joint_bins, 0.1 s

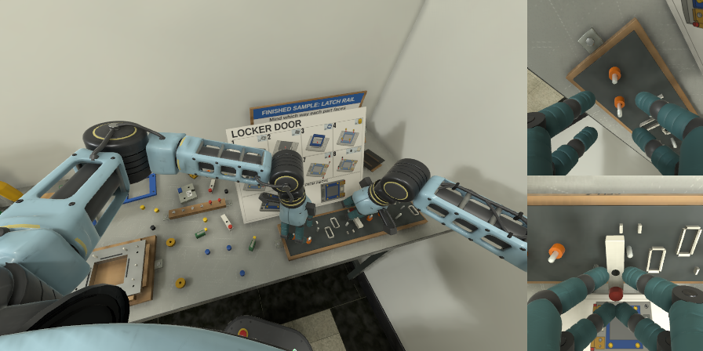R joints 63 49 -79 107 63 -73 -62, 492 -163 74, 23 12 -97, -49 87 -1, 10, tips 18 -13 131, 19 14 131, -19 7 131, -19 -6 131. L joints 78 27 -96 107 -99 68 70, 387 -17 88, -4 -26 -97, 98 -18 1, 34, tips 18 25 131, 19 -25 132, -19 -24 131, -19 24 131. Torso joints 768. Base. Camera 129 18 613, 61 16 -77, 25 -97 0

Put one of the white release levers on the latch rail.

128 127 128 128 127 128 129 0 128 128 128 128 128 128 128 128 128 128 128 128 128 147 127 140 132 129 105 78 128 128 128 128 128 128 128 128 128 128 128 128 128 128 128 128
